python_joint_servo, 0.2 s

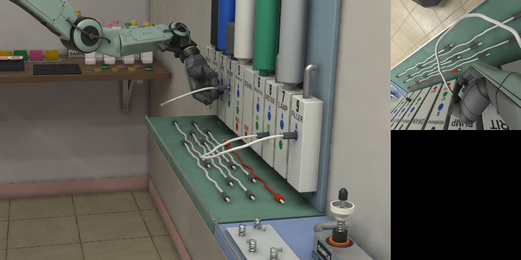R joints -23 44 48 -50 -89 -86, 755 47 159, 37 -93 -6, 6 9 -99, 0, tips 23 40 129, 26 60 130, 8 53 79, -14 50 70. Torso joints 690. Camera 163 -1747 552, 27 93 -26, 96 -28 2
arm.servo_j([-0.403, 0.776, 0.833, -0.868, -1.559, -1.509])
arm.gripper.move(0.000)
arm.move_thumb(0.023, 0.040, 0.129)
arm.move_index(0.026, 0.060, 0.130)
arm.move_middle(0.008, 0.053, 0.079)
arm.move_ring(-0.014, 0.050, 0.070)
torso.move(0.690)

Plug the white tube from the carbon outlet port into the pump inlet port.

arm.servo_j([-0.391, 0.779, 0.836, -0.836, -1.522, -1.605])
arm.move_thumb(0.023, 0.043, 0.128)
arm.move_index(0.026, 0.055, 0.127)
arm.move_middle(0.008, 0.054, 0.078)
